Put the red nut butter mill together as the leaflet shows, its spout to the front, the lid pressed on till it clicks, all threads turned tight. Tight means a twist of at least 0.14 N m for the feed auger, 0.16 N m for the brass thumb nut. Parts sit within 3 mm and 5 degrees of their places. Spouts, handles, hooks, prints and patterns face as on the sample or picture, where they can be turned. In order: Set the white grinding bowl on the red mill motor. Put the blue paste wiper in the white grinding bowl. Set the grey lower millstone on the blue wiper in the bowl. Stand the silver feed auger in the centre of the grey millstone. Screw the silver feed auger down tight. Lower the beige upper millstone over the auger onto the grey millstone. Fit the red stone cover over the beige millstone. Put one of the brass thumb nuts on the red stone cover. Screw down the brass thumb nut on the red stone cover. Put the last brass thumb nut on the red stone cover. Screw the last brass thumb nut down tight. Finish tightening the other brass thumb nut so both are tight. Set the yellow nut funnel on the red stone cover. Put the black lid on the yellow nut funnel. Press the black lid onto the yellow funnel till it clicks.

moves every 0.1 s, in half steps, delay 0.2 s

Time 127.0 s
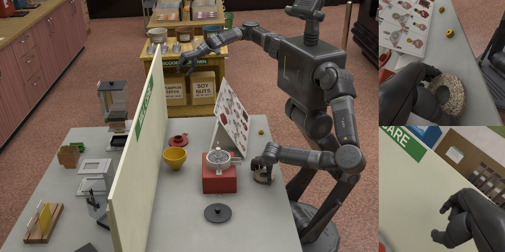C530 R483693719454587481420450467022t515521624i515573625m507543574r490540566l478539560e579668793 L570780609500600500521500402096t515510624i521397625m504398625r488397622l472408608e635716543

Lt500491502i500505501m500501500r500505500l500493498
Lt500476504i500511502m500503500l500489497
Lt501465504i499517503m500507501
Lt501464503i499518503m500511501
L498494499t501465502i499520503m500513501r500505501l500499500
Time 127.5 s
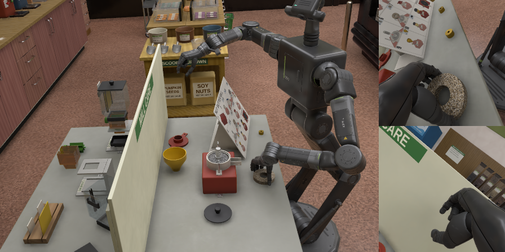C530 R483693719454587481420450467022t515521624i515573625m507543574r490540566l478539560e579668793 L570780609500600500521500402094t515508624i521399625m504399625r488404621l472407608e635716543

L498486499t501467501r500506501
L498472499i499522503
L501460498t500467501
L501460498
L500466500
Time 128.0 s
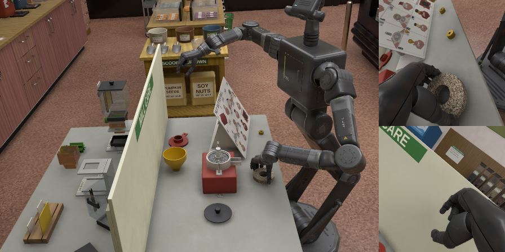C530 R483693719454587481420450467022t515521624i515573625m507543574r490540566l478539560e579668793 L570776609500600500521500402092t516506625i521399625m504400625r487405622l473404607e635715542

hold
L500492500
hold
hold
L497486498500498500500
L489472498500496500500
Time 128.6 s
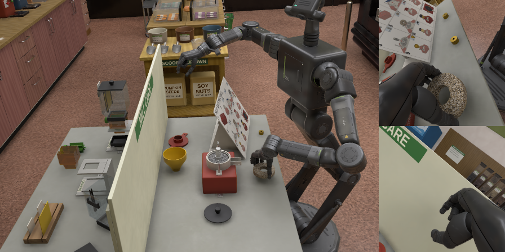C530 R483693719454587481420450467022t515521624i515573625m507543574r490540566l478539560e579668793 L570771609500600500521500402092t515506625i521399625m504400625r487405622l473404607e634713541

L479450499500492500500
L471428500500488500500
L464406500500484500500t499466501m501512500r501504500
L457390501500482500500
L451386502500480500500
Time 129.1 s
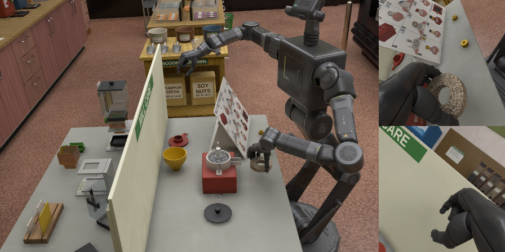C530 R483693719454587481420450467022t515521624i515573625m507543574r490540566l478539560e579668793 L565757609500600500529500404092t515506624i521399625m504400625r487405622l473404607e630710539

L447390501498476499500
L436406499498472499500
L423424500500466500500
L403450502500458500500
L394472502499452502500
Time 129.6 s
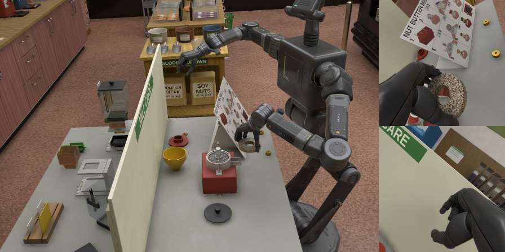C530 R483693719454587481420450467022t515521624i515573625m507543574r490540566l478539560e579668793 L552734610501600499547499412092t515506624i521399625m504400625r488405622l473404607e619707539

L389492502497452501500
L396504502499454502500
L416512500500462500500
L441514500499472502500
L468516498499484502500
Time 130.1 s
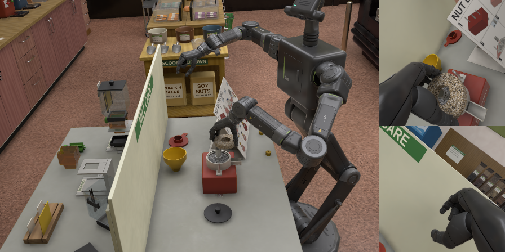C530 R483693719454587481420450467022t515521624i515573625m507543574r490540566l478539560e579668793 L525730611502600499578498437092t515506624i521399625m504400625r488405622l473404607e600708548

L487514498
hold
hold
L503498499
hold
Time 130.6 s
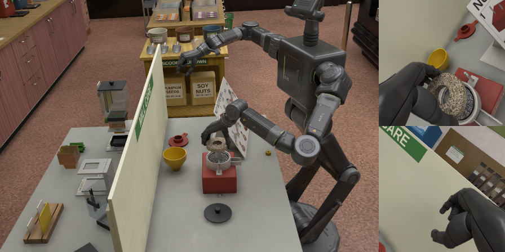C530 R483693719454587481420450467022t515521624i515573625m507543574r490540566l478539560e579668793 L519733611502600499584498445092t515506624i521399625m504400625r488405622l473404607e596709552

hold
hold
hold
L504496498
hold
L504496498
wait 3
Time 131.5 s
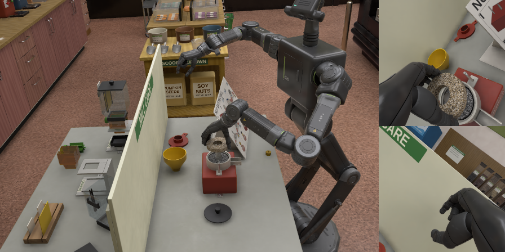C530 R483693719454587481420450467022t515521624i515573625m507543574r490540566l478539560e579668793 L519733611501600499584498445092t515506624i521399625m504400625r488405622l473404607e596709552

L504504498t500467501
L505514496500498500500
L505524496499498502500
L502528497496498502500
L501530498495500504500
L501530498495500504500
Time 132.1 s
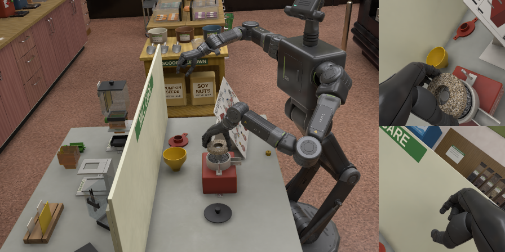C530 R483693719454587481420450467022t515521624i515573625m507543574r490540566l478539560e579668793 L519738610501600498584498446092t515506624i521400625m504400625r488405622l473404607e598711552

L501528498495500504500
L502526497495500504500
L501520498496500502500
L502512497
L501504498
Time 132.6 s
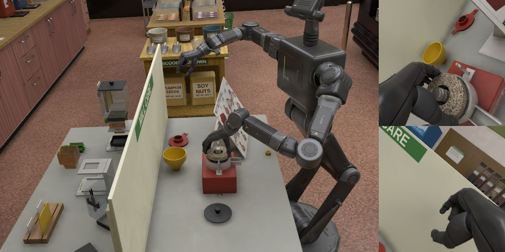C530 R483693719454587481420450467022t515521624i515573625m507543574r490540566l478539560e579668793 L519745610498600494584498446092t515506624i521400625m504400625r488405622l473404607e600714553

hold
L503498502
L505498503
L506498506
L506496506
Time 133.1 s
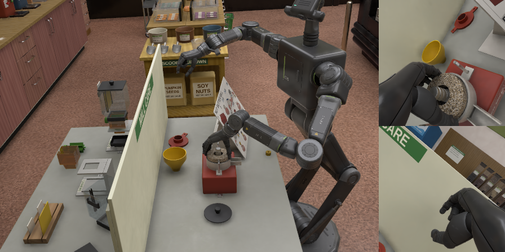C530 R483693719454587481420450467022t515521624i515573625m507543574r490540566l478539560e579668793 L519747610498600493584498446092t515506624i521400625m504400625r488405622l473404607e600714553

L505498503503500499500
L504500501504502498500
L504502498507502497500
L502502497508500495500t502468502
L502502497508500495500
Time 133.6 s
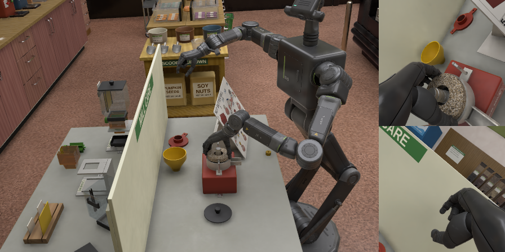C530 R483693719454587481420450467022t515521624i515573625m507543574r490540566l478539560e579668793 L519747611499600495584498446091t514506624i521400625m504400625r488405622l473404607e601715553

L501504496
L501504496502500497500
L502504494
Lt503467502r500505500
hold
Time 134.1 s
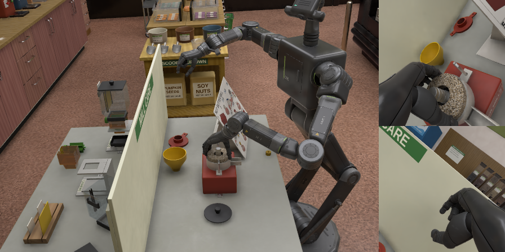C530 R483693719454587481420450467022t515521624i515573625m507543574r490540566l478539560e579668793 L519747611501600500584499446092t514507624i521400626m504400625r488405622l473404607e601715553

hold
L502504494
hold
L501504491
hold
L502504494
hold
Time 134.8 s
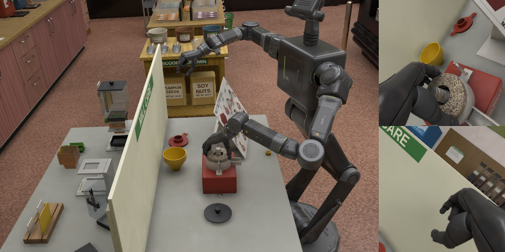C530 R483693719454587481420450467022t515521624i515573625m507543574r490540566l478539560e579668793 L519747610500600500584500445092t516507624i521400626m505400625r487406621l473404607e601715553

hold
L501498498500500500500
Lt500467502i498520502r501504501
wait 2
L501498498500500500500
hold
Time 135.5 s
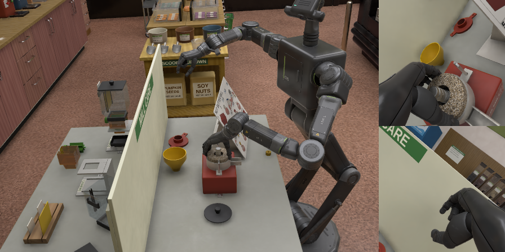C530 R483693719454587481420450467022t515521624i515573625m507543574r490540566l478539560e579668793 L519747610500600500584500445092t516507624i521400625m504400625r488406622l473404607e601715553

hold
Lt499467502r501503500
Lt499477503i499513502m500508501r501502500
Lt500493501i500504501m500502500r500501500
Lt501500500i500499500m500499500r500499500
Lt501501500i500499500m500498500l500499499
Lt500501500i500498500m500498500r500498500l500498499
Lt500501500i500498500m500497500r500497500l500497499
Lt500505498i500495498m500493499r500491500l500493497
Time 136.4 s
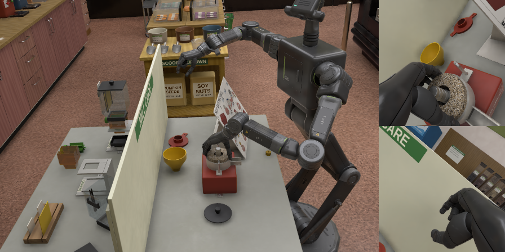C530 R483693719454587481420450467022t515521624i515573625m507543574r490540566l478539560e579668793 L519747610500600500584500445096t516510624i521398625m504399625r488404622l473404606e601715553

Lt499508496i500492496m500490497r500485497l500490494
hold
Lt499504498l499493496
Li500495497
Ll499496497
